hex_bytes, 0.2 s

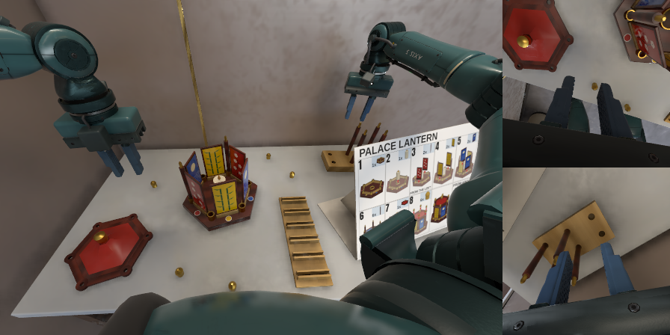R 331 293 564, 0 100 -1, -94 1 34, 34. L -251 267 288, -1 100 -1, 99 1 17, 28. Base. Head -28 43. Camera 527, 0 68 74, 100 0 0

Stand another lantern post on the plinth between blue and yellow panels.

71F65B8837F48087FDB1C800800800800800800BFD800800800800800
